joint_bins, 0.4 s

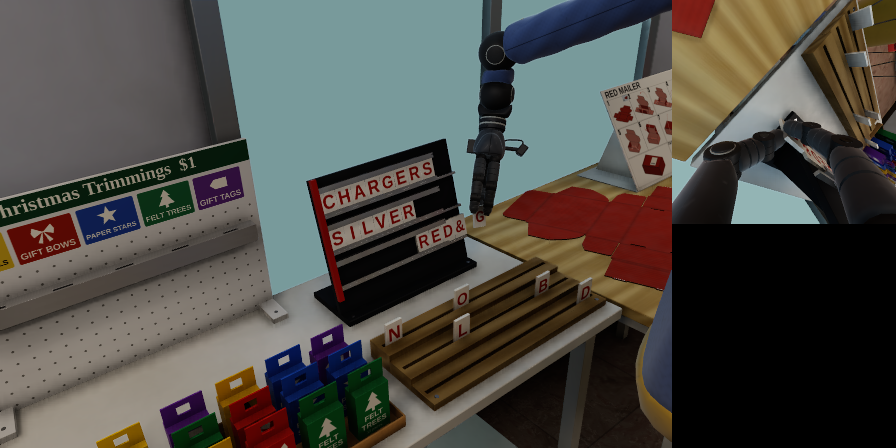R joints 82 61 -103 82 -69 27 -12, 713 -481 101, -17 45 -88, -50 73 47, 22, tips 0 -9 175, 15 8 176, -15 62 178. Torso joints 848. Camera 77 490 627, 69 -58 -43, -67 -74 -9

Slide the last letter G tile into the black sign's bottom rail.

128 127 127 126 129 129 127 12 128 128 128 128 128 128 128 128 128 130
